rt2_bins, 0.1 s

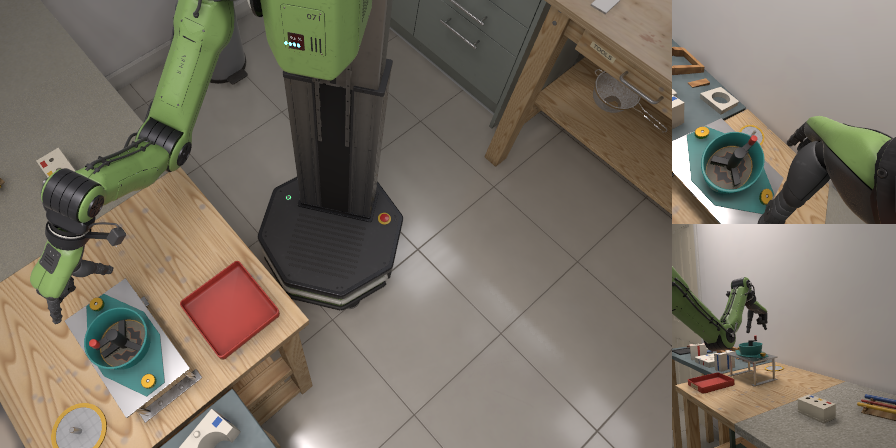R 630 -284 251, 0 0 -100, 91 -41 0, 72, tips 15 -12 123, 15 106 124, 6 44 75, -10 40 66. Base. Camera 814 232 1166, -42 -11 -90, -24 97 -1

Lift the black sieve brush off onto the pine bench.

0 128 128 128 128 128 128 65 128 128 128 128 128 128 128 128 128 128 128 128 134 128 133
